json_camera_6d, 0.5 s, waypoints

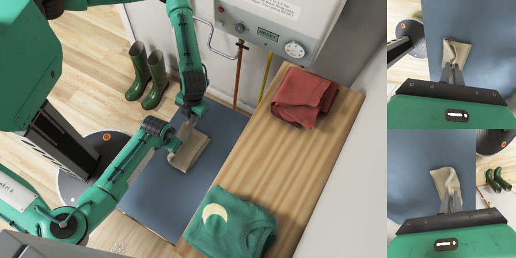R -81 56 1180, 15 26 95, -83 -49 27, 8. L -10 -37 1217, -5 51 86, 83 50 -26, 10. Base. Camera 2142, -6 -40 -91
{"right": {"position": [-0.081, 0.056, 1.180], "rotation": [-0.539, 0.831, -0.141, -0.828, -0.492, 0.268], "gripper": 0.008}, "left": {"position": [-0.010, -0.037, 1.217], "rotation": [0.563, -0.696, 0.446, 0.825, 0.503, -0.256], "gripper": 0.010}, "base": [0.000, 0.000, 0.000]}

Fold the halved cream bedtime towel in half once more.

{"right": {"position": [-0.074, 0.077, 1.214], "rotation": [-0.562, 0.816, -0.134, -0.827, -0.548, 0.128], "gripper": 0.005}, "left": {"position": [-0.007, -0.020, 1.252], "rotation": [0.543, -0.707, 0.453, 0.823, 0.556, -0.117], "gripper": 0.006}, "base": [0.000, 0.000, 0.000]}
